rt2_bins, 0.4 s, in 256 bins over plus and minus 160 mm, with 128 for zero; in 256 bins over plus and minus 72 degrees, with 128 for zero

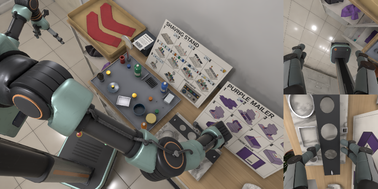R 235 -685 90, 6 7 -100, 88 -47 2, 53, tips 0 -37 146, 12 33 147, -12 34 147. L 491 230 189, 0 0 -100, 0 -100 0, 126, tips 0 75 145, 12 -74 147, -12 -74 147. Base. Camera -28 -490 1032, 39 14 -91, 33 -94 0

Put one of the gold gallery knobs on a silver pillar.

0 146 166 156 127 128 144 172 128 134 128 128 124 128 128 124 128 128 128 128 128 128 128 0 128 128 128 128 128 128 128 128 128 128 128 128
